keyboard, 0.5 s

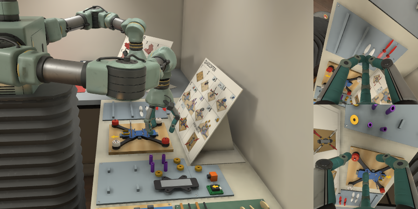R 12 482 1004, -4 100 0, -99 -4 15, 63, tips 0 -47 147, 32 18 147, -31 18 147. L -85 443 1401, 0 100 0, 39 0 92, 0, tips 0 7 147, 6 -4 147, -7 -4 147. Base. Camera 572, 1 37 93, 100 -2 0

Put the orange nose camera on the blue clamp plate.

R> d42 f7 s54 q9 l1 x25 thumb 0 10 -1 index -7 -4 -2 middle 7 -4 -2
